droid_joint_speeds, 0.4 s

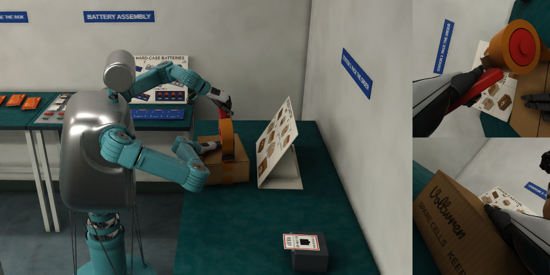R joints 76 16 -92 110 0 -80 85, 530 49 47, 42 13 -90, 86 24 44, 29, tips 51 105 74, 27 144 96, 4 154 101. L joints 114 26 -83 107 53 -87 40, 584 80 274, 36 34 -87, -84 52 -15, 0, tips 64 -97 78, 21 -42 76, 5 -42 69. Torso joints 223. Base. Camera 73 -1706 1066, 21 87 -45, 97 -24 -1

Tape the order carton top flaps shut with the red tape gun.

[0.01, 0.00, 0.00, 0.01, 0.01, -0.01, 0.00, 0.86, 0.000, 0.000, 0.000, 0.000, -0.005, 0.005, 0.000, 0.000, 0.000, -0.14, 0.36, 0.03, 0.19, -0.02, 0.29, 0.08, 1.00, 0.000, 0.000, 0.000, 0.000, 0.000, 0.000, 0.000, 0.000, 0.000, -0.004, 0.000, 0.000, 0.000]
